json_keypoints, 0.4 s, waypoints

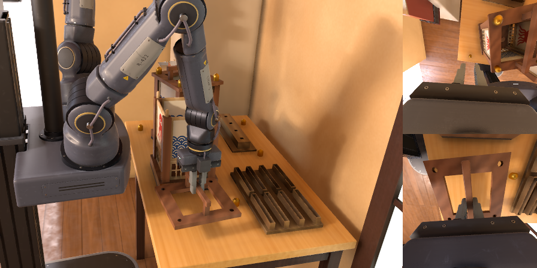R 331 -243 112, 0 0 -100, 100 5 0, 13. L 382 383 364, 1 0 -100, 0 -100 0, 20. Base. Camera -10 -1144 756, 32 84 -44, 94 -32 6
{"right": {"points": [330.7, -243.1, 231.7, 314.7, -244.2, 111.6, 347.9, -242.6, 111.8]}, "left": {"points": [381.0, 382.9, 483.9, 381.6, 362.9, 363.9, 381.6, 403.3, 364.0]}, "base": [0.0, 0.0, 0.000]}

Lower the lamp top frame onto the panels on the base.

{"right": {"points": [331.8, -232.4, 390.3, 322.2, -232.9, 270.3, 342.2, -232.2, 270.3]}, "left": {"points": [380.7, 383.0, 484.0, 381.4, 362.9, 364.0, 381.3, 403.4, 364.1]}, "base": [0.1, 0.0, 0.000]}
